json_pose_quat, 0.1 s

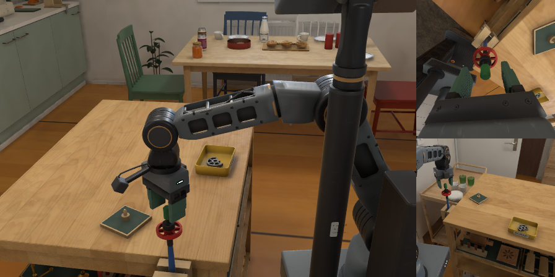R 86 473 1032, 0 1 -100, 75 66 1, 58. Base. Camera -687 399 1579, 90 -2 -44, -4 -100 -2
{"arm": {"position": [0.086, 0.473, 1.032], "rotation": [0.000, -0.410, -0.912, -0.005], "gripper": 0.058}, "base": [0.000, 0.000, 0.000]}

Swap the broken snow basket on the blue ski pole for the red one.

{"arm": {"position": [0.087, 0.470, 1.067], "rotation": [0.000, -0.410, -0.912, -0.004], "gripper": 0.094}}
